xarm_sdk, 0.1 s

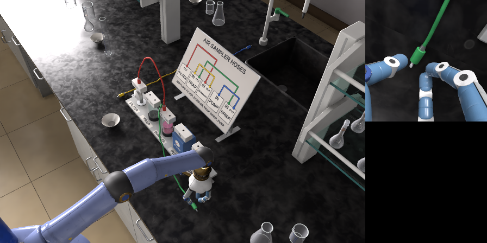R 628 235 873, -6 -8 -99, 94 33 -8, 19, tips 0 -36 146, 7 4 147, -8 4 147. Base. Camera 443 -447 2152, 12 64 -76, 98 -18 0
arm.set_servo_cartesian([628.4, 235.3, 873.0, -175.2, 3.2, 109.7])
arm.set_gripper_position(115)
arm.move_thumb(0.0, -35.6, 146.3)
arm.move_index(7.5, 3.9, 146.9)
arm.move_middle(-7.8, 3.9, 147.1)
base.move(0.0, 0.0, 0.0)

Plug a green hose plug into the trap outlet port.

arm.set_servo_cartesian([628.0, 235.6, 873.1, -175.4, 3.2, 109.5])
arm.set_gripper_position(110)
arm.move_thumb(0.0, -35.8, 146.3)
arm.move_index(6.9, 3.5, 147.1)
arm.move_middle(-7.2, 3.8, 146.8)
